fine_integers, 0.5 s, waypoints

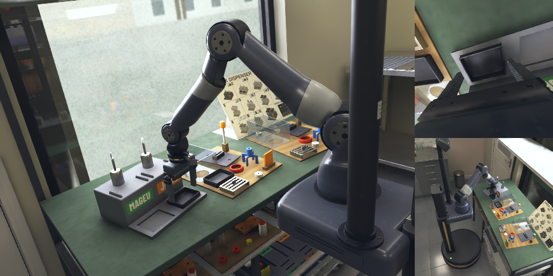R 531 216 46, 7 2 -100, -23 97 0, 104. Base. Camera -348 718 620, 75 -55 -37, -62 -77 -13
53071,21562,4591,-3610,30469,124,10373,0,0,0

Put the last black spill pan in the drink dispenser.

53437,12669,9239,-2369,30257,158,10673,-2,10,0
